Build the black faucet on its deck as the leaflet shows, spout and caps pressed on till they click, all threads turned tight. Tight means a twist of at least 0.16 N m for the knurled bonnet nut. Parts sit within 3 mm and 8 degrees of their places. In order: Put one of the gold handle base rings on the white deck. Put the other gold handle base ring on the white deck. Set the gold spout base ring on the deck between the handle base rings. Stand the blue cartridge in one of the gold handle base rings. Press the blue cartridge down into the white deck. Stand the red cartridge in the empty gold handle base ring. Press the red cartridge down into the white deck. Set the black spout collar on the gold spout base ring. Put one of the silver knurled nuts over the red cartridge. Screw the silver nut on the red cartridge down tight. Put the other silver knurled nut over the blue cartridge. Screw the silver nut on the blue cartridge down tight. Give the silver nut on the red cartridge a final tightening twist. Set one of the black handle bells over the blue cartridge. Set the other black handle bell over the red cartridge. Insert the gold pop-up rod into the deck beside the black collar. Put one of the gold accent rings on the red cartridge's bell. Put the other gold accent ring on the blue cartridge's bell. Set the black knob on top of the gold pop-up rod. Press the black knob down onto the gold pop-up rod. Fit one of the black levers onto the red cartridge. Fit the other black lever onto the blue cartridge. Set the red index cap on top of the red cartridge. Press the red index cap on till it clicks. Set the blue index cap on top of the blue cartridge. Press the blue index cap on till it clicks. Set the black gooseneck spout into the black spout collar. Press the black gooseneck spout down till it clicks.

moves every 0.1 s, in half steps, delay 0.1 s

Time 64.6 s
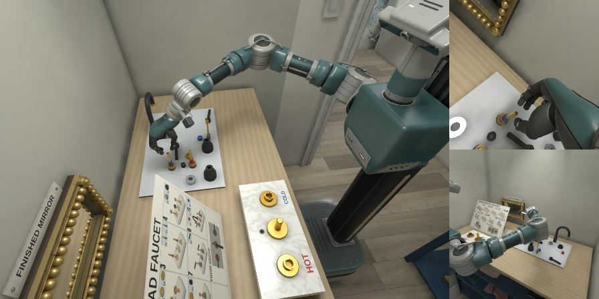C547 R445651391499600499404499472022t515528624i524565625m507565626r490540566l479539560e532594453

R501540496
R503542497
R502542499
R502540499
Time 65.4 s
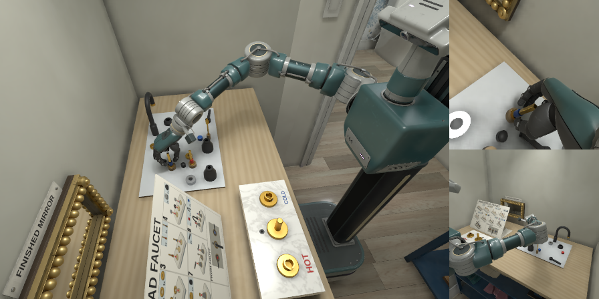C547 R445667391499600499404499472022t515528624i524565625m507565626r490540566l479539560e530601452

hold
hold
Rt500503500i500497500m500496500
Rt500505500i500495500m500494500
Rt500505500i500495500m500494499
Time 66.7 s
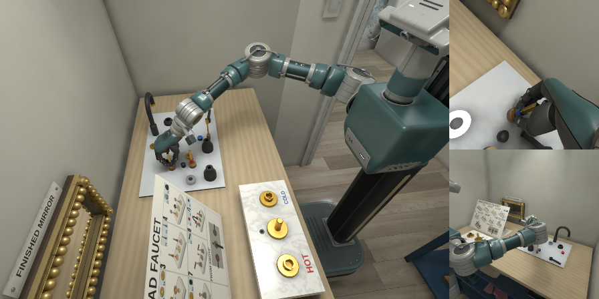C547 R445668391499600499404499472008t515533624i524558626m507555625r490540565l479539559e530601452

Rm499498499r500500497
Rr500500497l501501498
hold
hold
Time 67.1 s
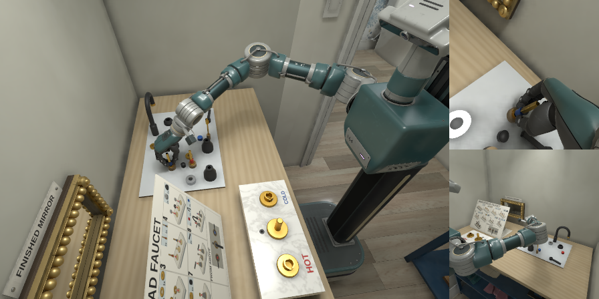C547 R445668391499600499404499472007t515534624i524558626m506555625r490540561l479540556e530601452

R502484499t501506499i499495498r500501498l500501498
R505470497
R512456493
R528454486r500501499e507470506
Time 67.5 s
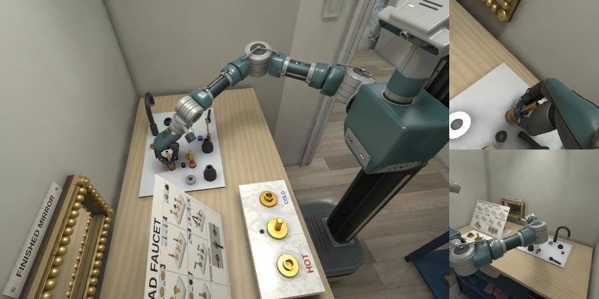C547 R445664391499600499404499472007t514534624i524558626m506554625r490541559l479541554e530600452

R551456475502498500500t502507498m500498499
R574460464t502508498l500500499
R591466456500498500500r499501499
R596468451500498500500i499494498
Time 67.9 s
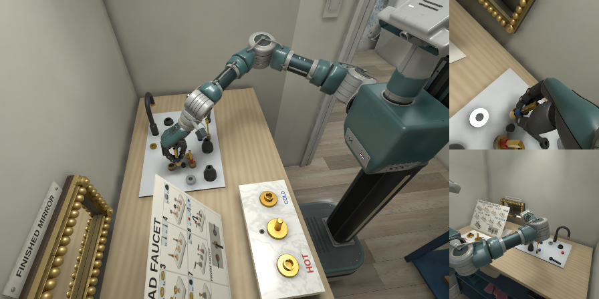C547 R456656385499600500404498471007t515534624i524558626m506554625r490542559l479541553e532594455

R596472451e511470507
R596474451500496498500e508470500
R598476451e507472497
R598478451e504476493
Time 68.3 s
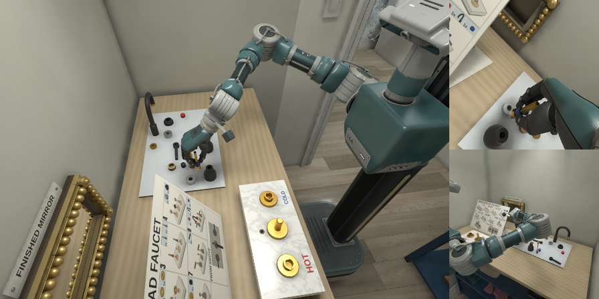C547 R476650375499600499405499469007t515535624i524558626m506554625r490543558l478541553e535588457

R598478449500498500500e501476486
R596478449500496500500e501474480
R598480451
R598480451500498498500
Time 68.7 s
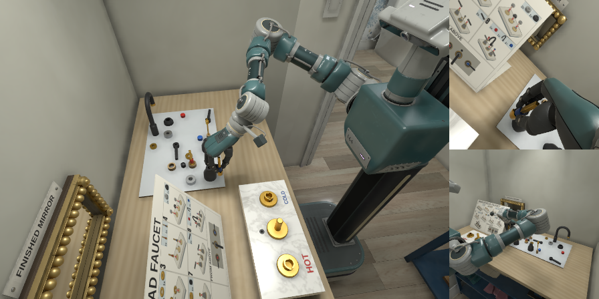C547 R495646365498600499405498467006t515535624i524558626m506554625r490543558l478541553e536582454

R598482451
R596484451500496500500e495470454
R593490452e494470447
R587496455e492476445
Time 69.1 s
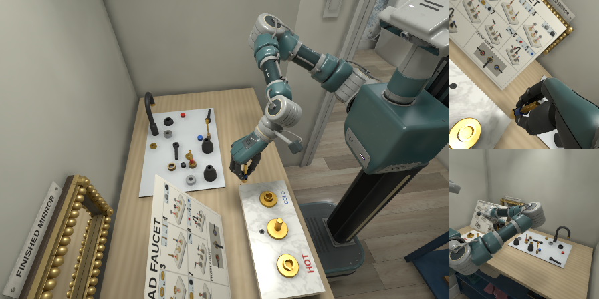C547 R515642355498600499406498466006t515535624i524558626m506554625r490543558l478541553e535577447

R567506467500498498500e493490453
R544512478
R521510490
hold
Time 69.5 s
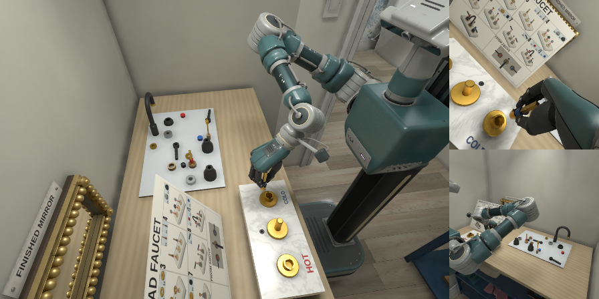C547 R527644349499600499406499465006t515535624i524558626m506554625r490543558l478541553e533573437

R502500499
hold
R503500497500502500500
R510506494500512502500
R519512490500524502500
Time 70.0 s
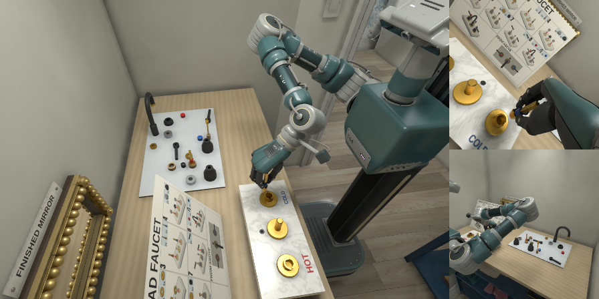C547 R527644349499600499406499465006t515535624i524558626m506554625r490543558l478541553e533573436

R525518489500530502500
R525520489497530503500
R518522494498520501500
R509520496
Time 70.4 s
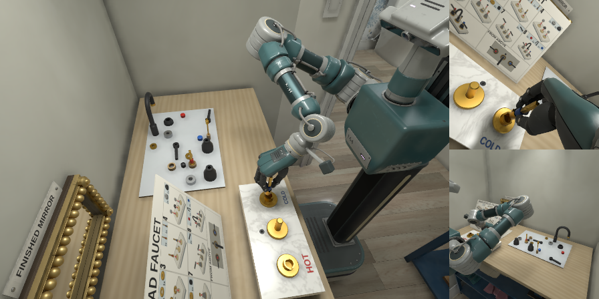C547 R531648348498600498401497483006t515535624i524558626m506554625r490543558l478541553e532573427

R502518499500502500500
R502516499
R502510499
hold
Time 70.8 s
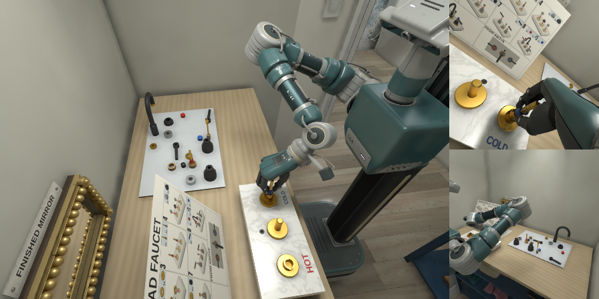C547 R532652347498600497401497487006t515535624i524558626m506554625r490543558l478541553e530575424

hold
hold
R502504499500502500500e503494495
R502510499e502498492
R502508499500502500500e499504494
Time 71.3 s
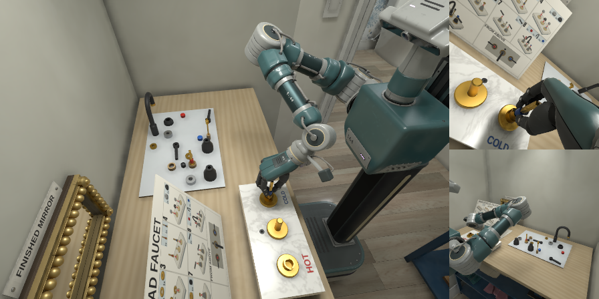C547 R532653347498600497401497488006t515535624i524558626m506554625r490543558l478541553e530575423

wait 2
R502504499
Rt501505498i498495498m500499500
Rt500502500i499498500m500499500
R502504499502500500500t500499500i500501500m500501500
Rt500499500i501501500m500502500
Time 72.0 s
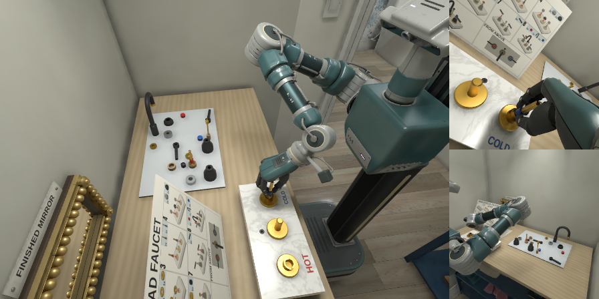C547 R532653347497600497401497489007t514534625i524558626m506554625r490543558l478541553e530575423

Rt500498500i500502500m500503500
Rt500498500i500503500m500504501
Rt501495500i500505500m500509501r500499501l500500501
Rt501497500m500511502r500500503
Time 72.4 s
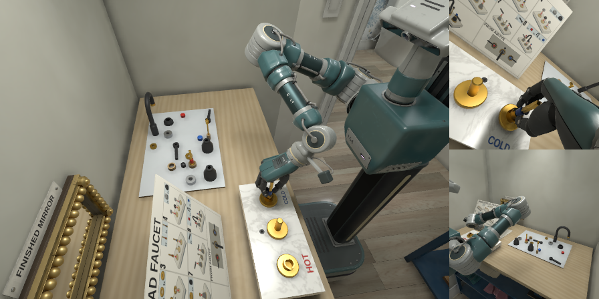C547 R532654347497600498401497489012t514531625i524561626m506555624r490543558l478541553e530575422

Ri500503500m501512502r500498506l500499502
Ri499501500m501504501l501498504
R502496499m500499500
R502478499500494500500r500500502l501499503
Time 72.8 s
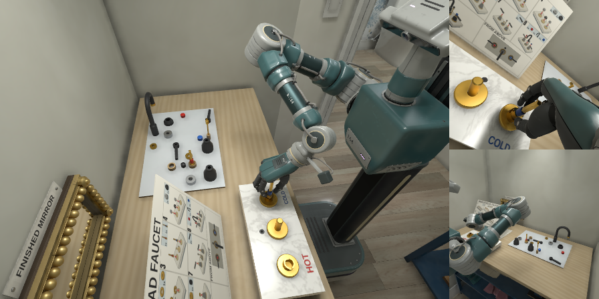C547 R532654347497600498401497488022t515529625i524565626m507567626r490540564l478539556e530575422

R502456499502488500500r500500502
R502444499502484499500l500500502
R502444499502484499500
R500444498502484499500
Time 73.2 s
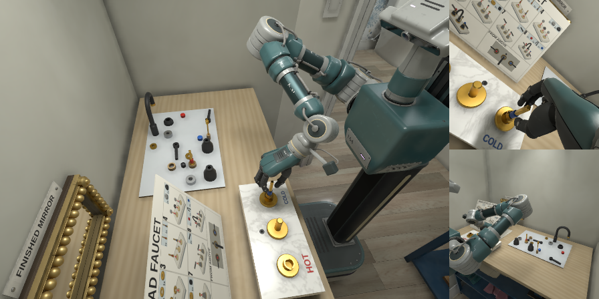C547 R532645347498600499402498480021t515529625i524565626m506564626r490540566l479539559e532572426

R500446498502484499500e517478531
R495458495e513482522
R489474493500496500500
R491488494
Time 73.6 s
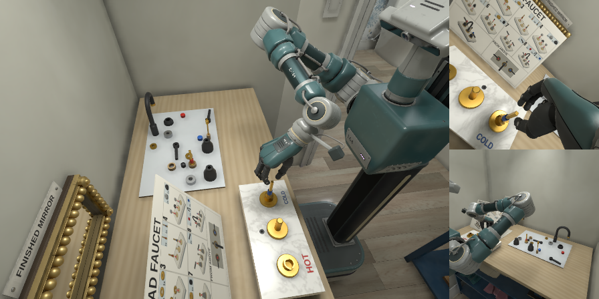C547 R531635347499600500404499472021t515529625i524565626m506564626r490540566l478539559e535568432

hold
hold
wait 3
R502502499
hold
